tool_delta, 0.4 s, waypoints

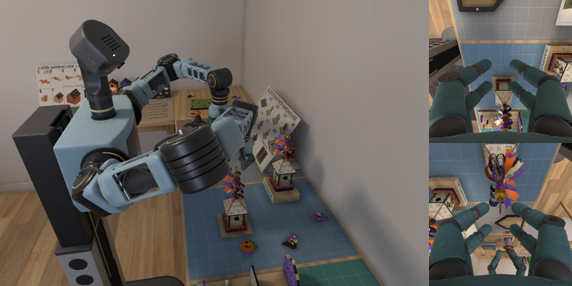R 60 519 730, -5 94 34, -99 0 -15, 29, tips 18 -23 131, 19 23 131, -19 22 131, -19 -22 131. L 14 524 929, 0 100 0, 99 0 14, 24, tips 18 20 131, 19 -20 131, -19 -21 131, -19 20 131. Base. Camera 1636, -1 52 86, 100 1 0

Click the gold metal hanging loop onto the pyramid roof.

R558472455499516500501t500499500i500500500m500500500r500500500 L500500500500500500501t500500500i500500500m500500500r500500500 B500500500
